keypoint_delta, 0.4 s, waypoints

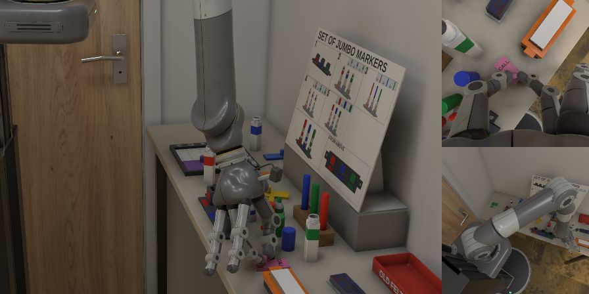R 96 658 1193, 33 88 -34, -65 -5 -76, 8, tips 0 -18 176, 30 118 162, 0 13 178, -30 118 163. Base. Camera 691, 1 35 94, 100 -3 0

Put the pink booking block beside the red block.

R500485500495500494505501506t500511496i500490506m500485493r500491507 B500500500
